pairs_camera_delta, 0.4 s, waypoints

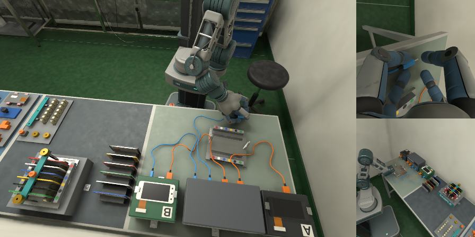R 293 -17 795, 70 46 55, 41 37 -83, 34, tips 0 -26 158, 27 0 158, 0 27 158, -27 0 157. Base. Camera 689, 0 -54 -84

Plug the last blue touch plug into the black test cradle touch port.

position x=+0 y=+2 z=+6 grip=-34 thumb thumb_x=+0 thumb_y=+33 thumb_z=-18 index index_x=-47 index_y=+0 index_z=-31 middle middle_x=+0 middle_y=-46 middle_z=-30 ring ring_x=+45 ring_y=+0 ring_z=-30 | base forward=+0 left=+0 turn_left=+0.0
